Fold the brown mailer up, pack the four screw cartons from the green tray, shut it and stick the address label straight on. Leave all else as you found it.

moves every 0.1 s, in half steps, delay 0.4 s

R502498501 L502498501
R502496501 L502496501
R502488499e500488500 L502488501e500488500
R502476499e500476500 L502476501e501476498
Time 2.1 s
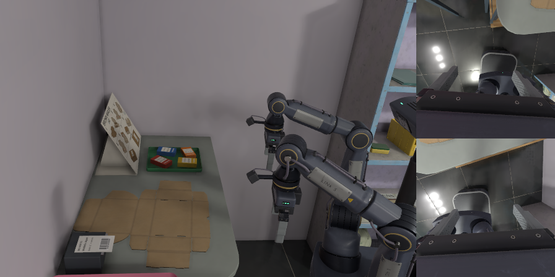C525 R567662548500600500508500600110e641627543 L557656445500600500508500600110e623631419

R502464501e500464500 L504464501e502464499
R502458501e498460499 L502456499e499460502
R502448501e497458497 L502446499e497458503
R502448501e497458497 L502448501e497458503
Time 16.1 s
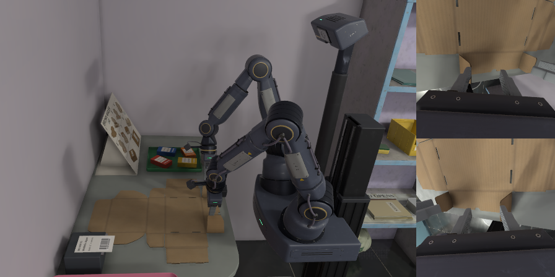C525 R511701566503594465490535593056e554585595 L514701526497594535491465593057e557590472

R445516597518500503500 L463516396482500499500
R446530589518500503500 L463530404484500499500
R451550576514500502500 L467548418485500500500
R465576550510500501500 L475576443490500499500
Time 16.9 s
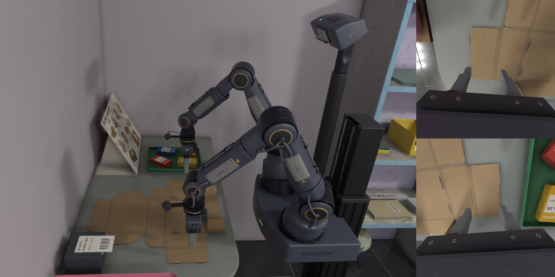C525 R486710604501600492490508599056e539593591 L498710485499600508490492599057e553593470

hold
R501516496 L503516503
R500530492 L507530506
R500528494 L505528505500498500500
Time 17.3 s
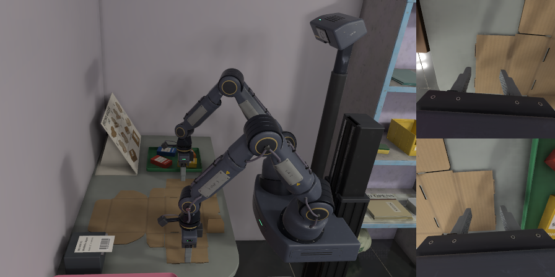C525 R485721605501600493490507599056e529600592 L497721483499600507490493599057e544600470

R501514496 L503514503
R503506497 L501504502
R504502495 L503502505
R503502490 L501502511
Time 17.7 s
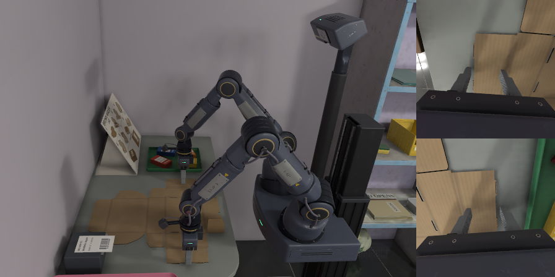C525 R484725604501600493490507599056e527602592 L497725484499600507490493599057e542601471

R504500485 L502500515
L502500515502500501497
R502498492 L502498507
R502494492e500498494 L500494506
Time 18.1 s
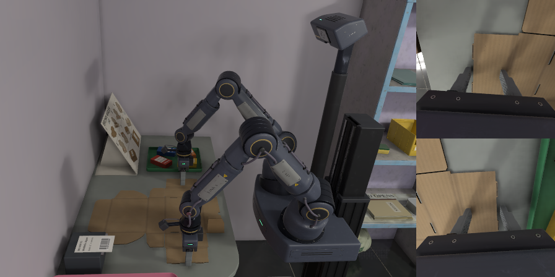C525 R484726604500600494490506599057e526603591 L497726484499600506489494599058e541602471

R502486492e504494493 L500486506
R503478490 L502478509
R503470488 L501470513
R505464483494498500500 L499462518506502500500
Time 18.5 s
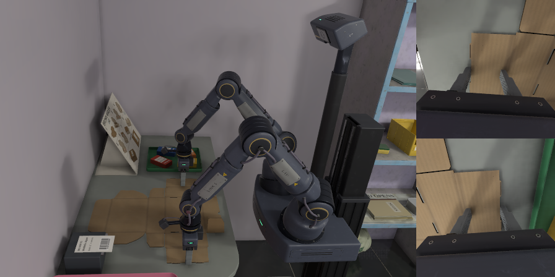C525 R484726603500600494490506599058e526603590 L497726485499600506489494599056e541602473

R505458476488498499500 L499458525512502501500
R504456470480500498500 L500456529520500504500
R504456464472500496500 L498456535528500504500
R506460458466500496500 L499460541532500503500
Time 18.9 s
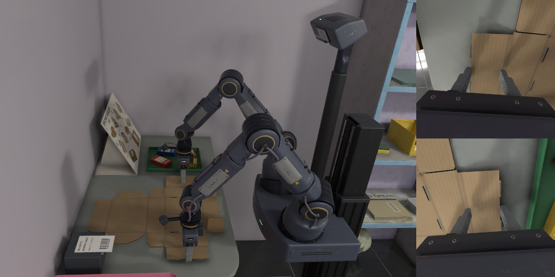C525 R485721602500600494490506599058e529601589 L497721486499600506489494599057e543600473

R505468460468500497500 L499468539532500503500
R503490490490500499500 L501490511510502501500
R499512525514498502500 L505514474486500498500
R497530547526498503500 L507530454472500496500
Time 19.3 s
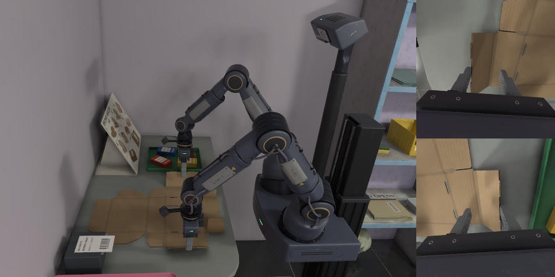C525 R485712598502598481490519598058e534596594 L496712490497598519489480597056e549597467

R498540551529500502500 L507540448471500498500
R498556535522502502500 L504554466480500498500
R501564513512500501500 L504564487488500499500
R504546495504500501500e471526485 L503546505
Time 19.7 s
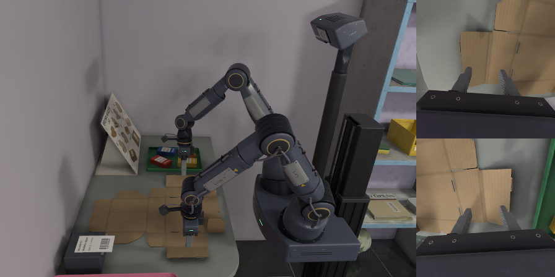C525 R485711599502598480489520597056e535595597 L496711489498598520490480597055e551597465

R504514485 L502514515
R504480480 L501482519
R503460482 L501460519
R504450480 L500448521
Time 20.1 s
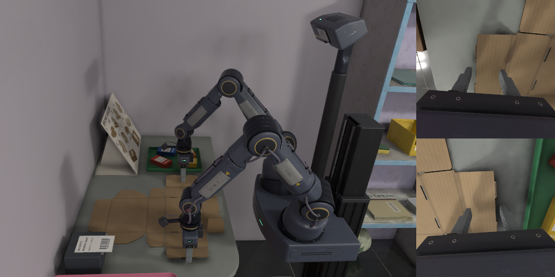C525 R484723604501600493489507599056e528601592 L497723484500600507489493599055e543600470

R505446474 L499446525
R505444468 L498446530
R505442460 L497442541
R507440446 L495440555
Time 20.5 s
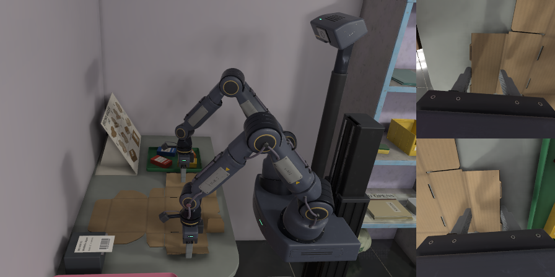C525 R485719601500600493489507599056e530599589 L497719487499600507489493599055e544599473

R509438432 L495438569
R510446420 L494446581
R510456413e535488456 L492456587
R508474436e521496464 L497474563
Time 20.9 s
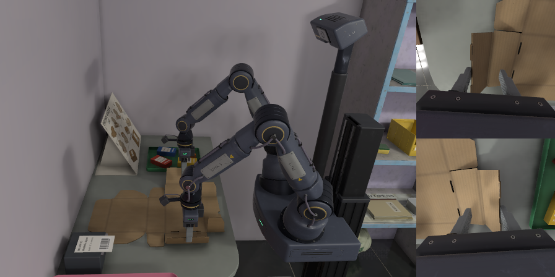C525 R486707593500600493489507599056e538593586 L496707495499600507489493599055e550594475

Re506500485
R496514536 L505514462
R491536591 L510536407
R491564614 L511564387
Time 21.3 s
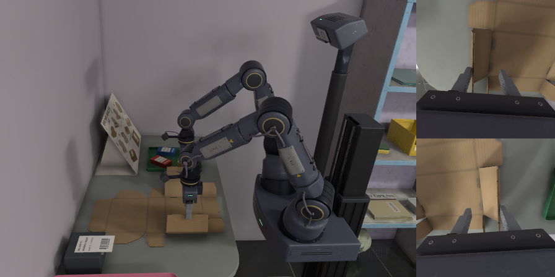C525 R488697577501600493489507599056e547588579 L494697511499600507490493599055e552591482

R490574601 L510574399
R483530576 L499530423
R468468541 L478470452
R445454503 L448454487
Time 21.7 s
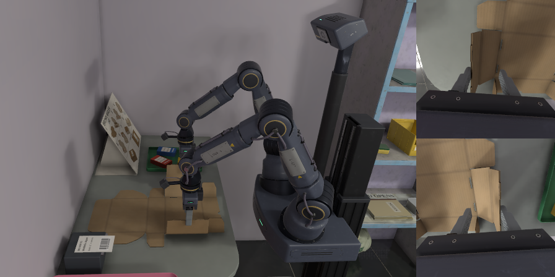C525 R486701587501600493490507599056e545589581 L495701501499600507489493599055e553591480

R425476472 L418476512
R411494456e449544461 L401492526
R414502453 L406502530
R441530452 L434530533
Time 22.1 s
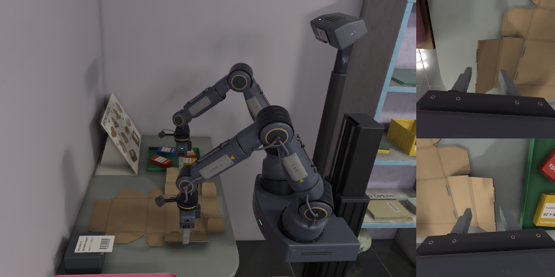C525 R480704600500600492489508599056e537593589 L493704487499600507489493599055e551594472

R469562454 L462562537
R495582459 L487582540
R507586462 L497586539
R508552479 L502554521
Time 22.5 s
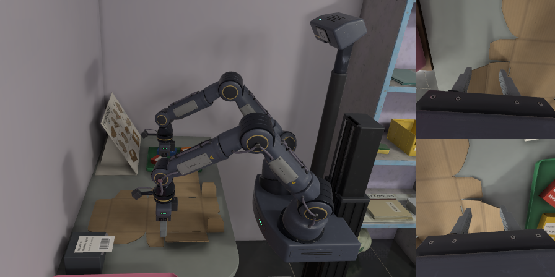C525 R462703591501600493489507599056e528601582 L473703492500600507489493599055e540601476

R505520491 L504520509
hold
hold
R501514498 L501514498
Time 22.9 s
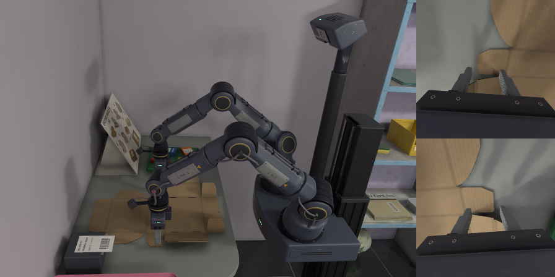C525 R461720583501600493489507599056e521610578 L470720500500600507490493599055e531611482

R499528496 L499530498
R499528496 L500528500
R501516498 L500516500
R502504499 L501504502
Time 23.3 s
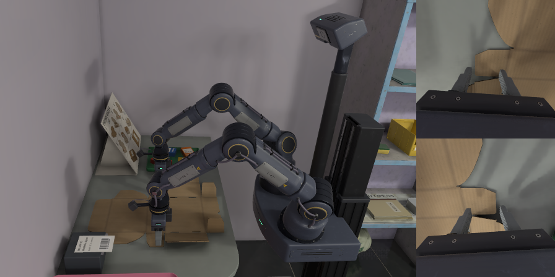C525 R461721583501600493489507599056e520611577 L470721500499600507490493599055e530612483

R504502495 L501502504
R503500490 L502502509
R504500485 L500500515
L500500515
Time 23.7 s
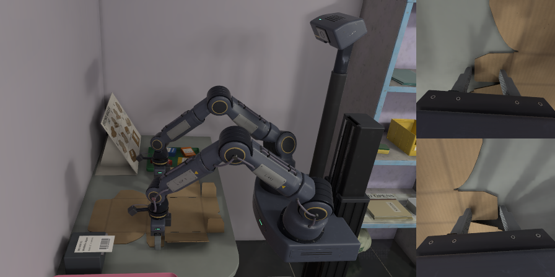C525 R461726582501600493490507599056e518614577 L469726500499600507490493599055e527615483

R502498492 L502498509
R502494492 L502494509
R502486492 L502486509
R502476492 L501476511
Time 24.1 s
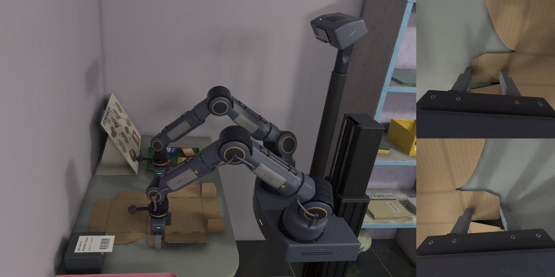C525 R461726580500600494490507599057e518614576 L469726501499600506489494599056e527615484

R503470488 L500468515
R504462485494500500500 L501462519506500502500
R504458478490500499500e513482504 L500458523512500501500
R504456470480500498500e512482518 L500456529520502502500
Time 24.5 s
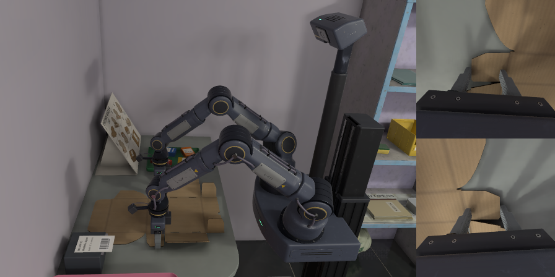C525 R461724580501600494490506599057e519614575 L469724501499600506489494599056e528615484

R506458464472500496500 L498456535528502504500
R506460458466500496500 L499458541534500504500
R506466456466498496500 L498464545536500504500
R507472454466498496500 L497472547534500504500
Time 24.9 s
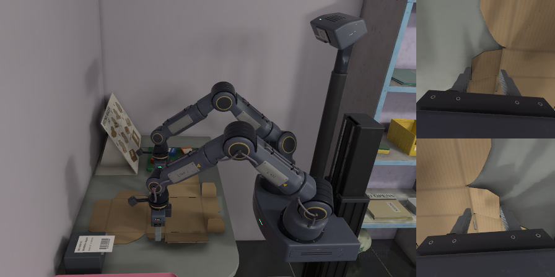C525 R461716578501600490490510599058e522610576 L469717504499600510489490599056e530611483

R507480452466500496500 L497480547532502503500
R505488452466500496500 L499488548532502503500
R506496456470500498500 L500496546530500502500
R506506456471500498500 L498506545529500502500
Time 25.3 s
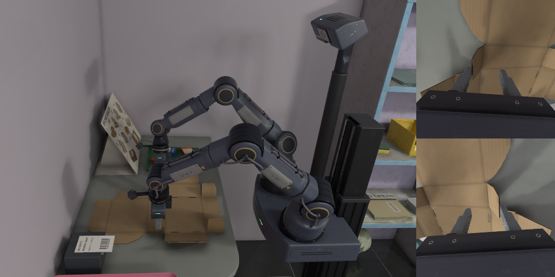C525 R462708571503595469490531595057e523606583 L468708511496595531490469594055e533609475

R506516456478500498500 L498516543523500500500
R505524460486500498500 L499524541514500502500
R506526464 L502526538
R508534473 L503534528502500501500
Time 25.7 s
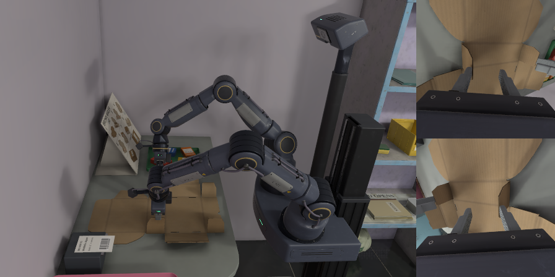C525 R463704562505586450491550586055e523607590 L467704520494586550491450586054e533611469

R504538480 L500540521
R501540488 L499540512
R502538492 L500538508
R504532495 L501530504
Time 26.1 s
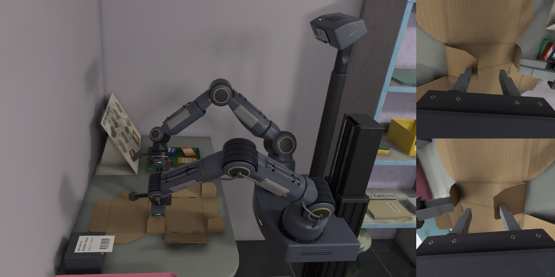C525 R464710554506582443492557582056e520610591 L467711528494582557492443582055e530617467

R504512501502500501494 L502512501
R505470518510500501500e517476484 L507472490492502500500
R509430542522500502475e544444477 L517434484483506501505
R525408565536500504500e567420469 L535414502476520510500
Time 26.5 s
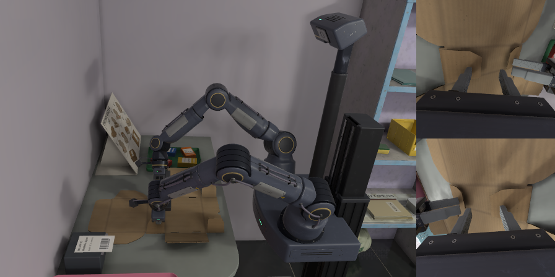C525 R464719552506582443492557581056e516615590 L466719530494582557492443582054e526622469

R549420576546500505472e578420466 L554428524474536518511
R578448564543500504500e583426472 L554458536479548521500
R601474545530500502496e582436484 L544486535485556523518
R617490529523500500500 L534504535491560524500
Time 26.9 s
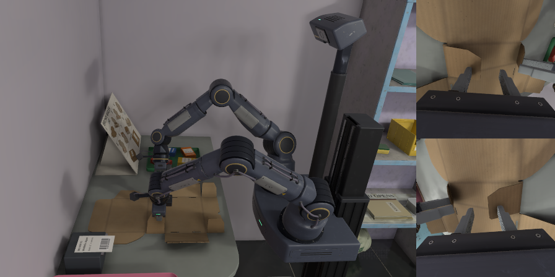C525 R465710557505588452491548587040e520610587 L468711528495586550495449586055e529617471

R621498522518500501495 L530512533493562525508
R621500520516500501500 L529518531493560525500
R623500520516500501500 L528518533495560524509
R624500519515500500500 L526516532495560524500
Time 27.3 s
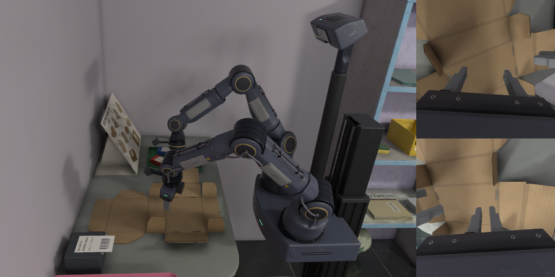C525 R482701570502597477490523597015e538594582 L478703536497592540534464587073e535606477

R622502518515500500490 L527518530495560524505
R620508517516498501500e579480502 L526522532495560526500
R610518517516498501500e561488490 L524528534495560524505
R564552510510500501500e487506465 L520550533496554522500
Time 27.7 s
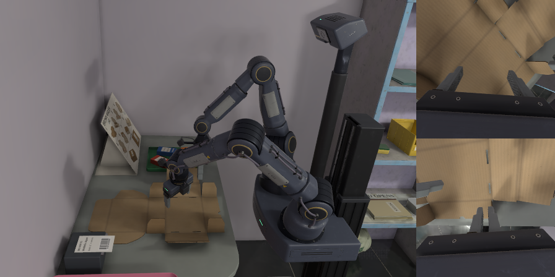C525 R507701574501599488490512599009e555584584 L483707543497593537574477563090e534607479

R513584504 L514568533498542516500
R493568502 L507554521497524510500
R498526499501500498500 L502518507499508504500
hold
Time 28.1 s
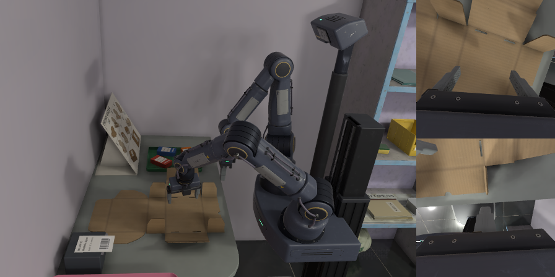C525 R530704577499600499489501599000e571579586 L488713550497594535596494526100e532610481

L502496499
R500498500 L500500500
R496502501 L501512502500500500500
R493506502 L503522503
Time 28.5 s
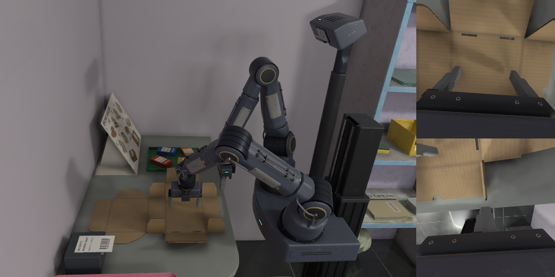C525 R529716578500600500490500599000e558584579 L489722553497594534599500510100e527616485

R489506501 L502528501
R488504499 L502526499
R486502498 L504522499
R484500499 L506522500
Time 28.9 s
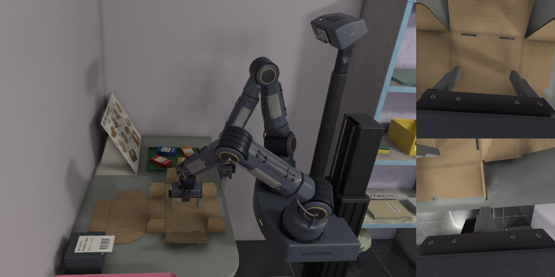C525 R529716578500600500490500599000e557584579 L490723554496594534599500510100e527616486

R484490499
R484480499 L509522498
R478474498
R470470496
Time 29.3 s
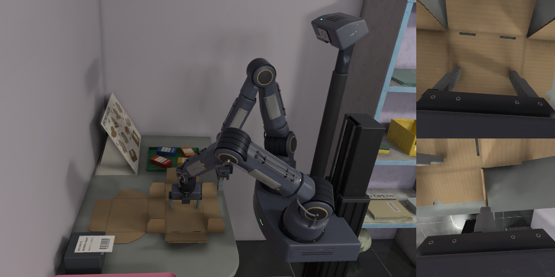C525 R526717578500600500489500599000e554585578 L490725554496594534599500510099e525618486

R462470495
R454470495
R447478495
R443484494
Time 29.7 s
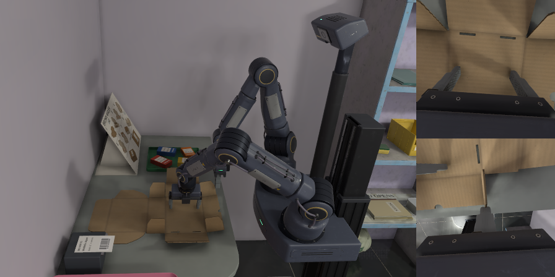C525 R523713577501600500490500599000e556584578 L490725554496594535599500510099e525618486

R443492494
R445500495
R449508496
R455514496
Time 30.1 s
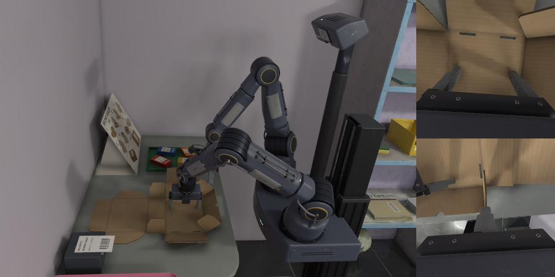C525 R514707576501600500490500599000e557584579 L490725554496594535599500510099e525618486

R464516496
R471516498
R487500501 L504522499
R502480501 L502522499
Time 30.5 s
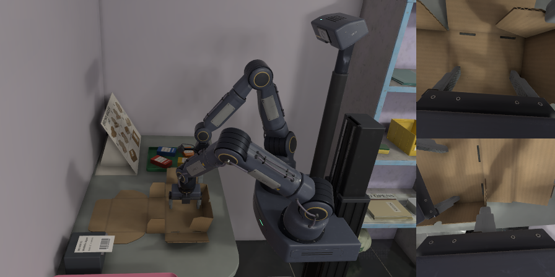C525 R503707575501600500490500599000e552586577 L490725554496594535599500510099e526618486

R486458498e523488500
R457444496e512494495
R423462493
R397486489
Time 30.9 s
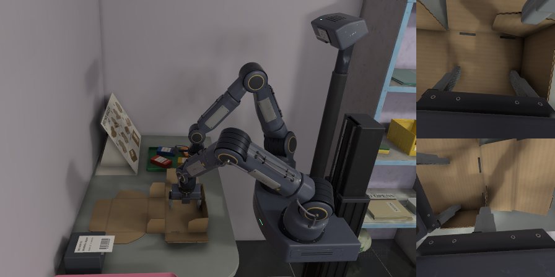C525 R499708575501600500489500599000e547589575 L490725554496594535599500510099e526618486

R382502489
R380504489
R384504490
R382504489
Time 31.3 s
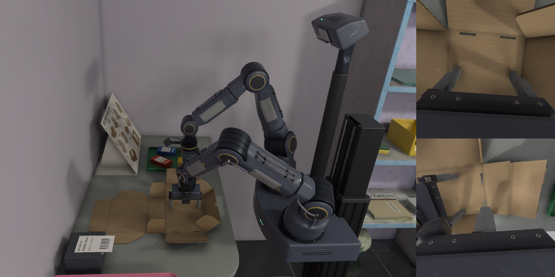C525 R487700574500600500489500599000e548589575 L490725554496594534599500510099e525618486

R384508490
R391520490
R435554494e448576492
R484586498
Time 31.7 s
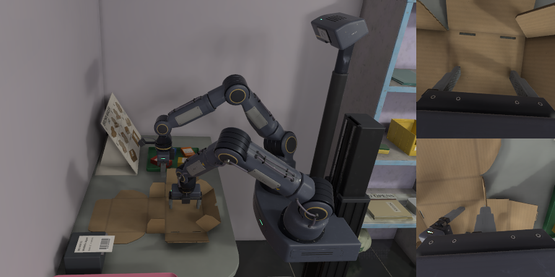C525 R462701571501600500490500599000e532601571 L490725554496594534599500510099e526618486

R508568500
R506530502
hold
hold
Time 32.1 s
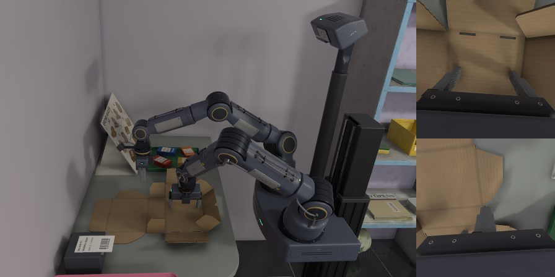C525 R445709569501600500489500599000e517618570 L490725554496594534599500510099e526617486

R510504501 L497522497
R518508501 L492522498
R523506500
R520502502
